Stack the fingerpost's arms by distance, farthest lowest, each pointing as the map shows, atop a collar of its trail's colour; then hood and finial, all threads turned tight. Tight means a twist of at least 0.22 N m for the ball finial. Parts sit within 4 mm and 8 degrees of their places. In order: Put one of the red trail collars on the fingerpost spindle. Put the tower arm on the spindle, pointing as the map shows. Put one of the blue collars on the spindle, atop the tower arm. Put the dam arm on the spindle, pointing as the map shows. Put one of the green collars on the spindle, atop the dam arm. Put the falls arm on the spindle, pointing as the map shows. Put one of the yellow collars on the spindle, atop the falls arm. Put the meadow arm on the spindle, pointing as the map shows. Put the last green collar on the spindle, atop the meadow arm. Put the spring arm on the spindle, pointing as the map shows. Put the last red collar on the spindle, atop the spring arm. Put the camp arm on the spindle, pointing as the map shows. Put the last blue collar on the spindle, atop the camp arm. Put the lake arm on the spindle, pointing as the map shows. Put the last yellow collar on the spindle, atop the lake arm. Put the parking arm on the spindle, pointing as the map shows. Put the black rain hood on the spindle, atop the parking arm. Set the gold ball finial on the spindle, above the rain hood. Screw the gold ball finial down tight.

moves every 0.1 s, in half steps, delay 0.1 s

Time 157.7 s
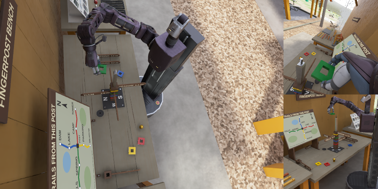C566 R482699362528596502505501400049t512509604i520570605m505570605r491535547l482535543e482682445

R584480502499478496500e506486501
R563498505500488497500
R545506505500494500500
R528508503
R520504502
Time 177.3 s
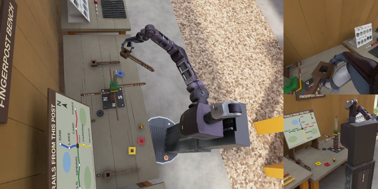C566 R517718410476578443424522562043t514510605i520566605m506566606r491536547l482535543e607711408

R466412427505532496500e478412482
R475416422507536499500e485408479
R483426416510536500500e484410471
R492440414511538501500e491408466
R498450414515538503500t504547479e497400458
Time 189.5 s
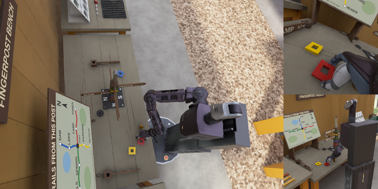C566 R565823280497596471401500510049t512509604i520571605m505571605r492534551l483533546e566746342

R497466503500498497500e503496529
R485456507501496494500r500501498l500501498e500486544
R471446516501492489500e498474558
R455432524500488482500e491446569
R444422530501484476500e482412564
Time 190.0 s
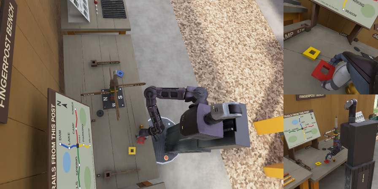C566 R562813282502596472400504507049t513509604i520571605m505570605r492534549l482534543e566743351

R441414535502484477500t501524496r500501499l500501500e480390555
R442408537502486480500e488384549
R449404539501488486500e498386545
R455406539501490492500e507396541
R460404543502492496500
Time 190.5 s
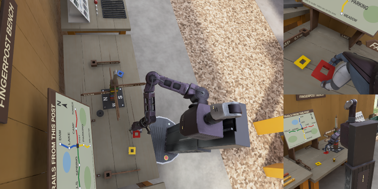C566 R549791291522594475402521495049t513509605i520570605m505570605r492535548l482535543e563718366

R466404543503494497500
R467402545503496500500
R470402545503498503500
R473402545501498504500e540432537
R474402544501498507500e543436534
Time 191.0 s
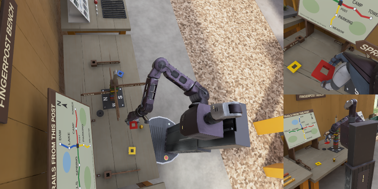C566 R539766303524594477403522491049t513509605i520570605m505570605r492535548l482535543e570696376

R475400546499500508500e546446535
R475402546499500508500e546456535
R477404547501500507500
R475404549502500509500
R472402548500498510500
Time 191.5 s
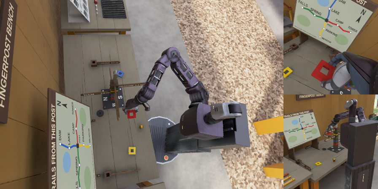C566 R532741315518596477402516490049t513509605i520570605m505570605r492535548l482535543e581683386

R471404550499498508500
R470408552499498508500
R466408556499498508500e526484513
R464410557499496508500e521484506
R461412560498496507500
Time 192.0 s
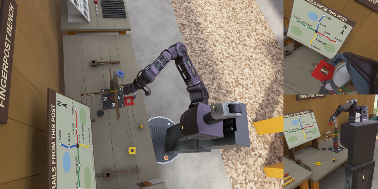C566 R524717329511597476401508488049t513509605i520570605m505570605r492535548l482535543e590678391

R459420564497496505500e506490498
R454428571497494505500e497492493
R451440576497494505500e490498490
R452456583497494505500
R456478579498496504500
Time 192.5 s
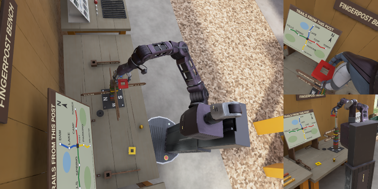C566 R512697347507596473401502483049t513509605i520570605m505570605r492535548l482535543e590676390

R464494576498498504500
R474508560500498503500
R483512542
R490510526
R495506517
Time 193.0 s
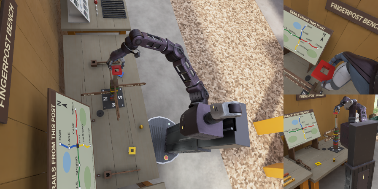C566 R503696364506596471402500480049t513509605i520570605m505570605r492535548l482535543e585679387

R499504508
hold
hold
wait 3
R502496496
hold
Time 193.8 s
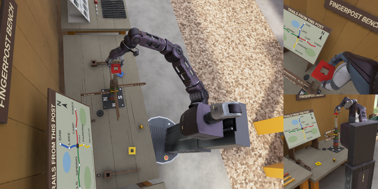C566 R502697367505596472402500480049t513509605i520570605m505570605r492535548l482535543e584680387

hold
hold
R504512499494500502500
R506526501488500504500
R504538502
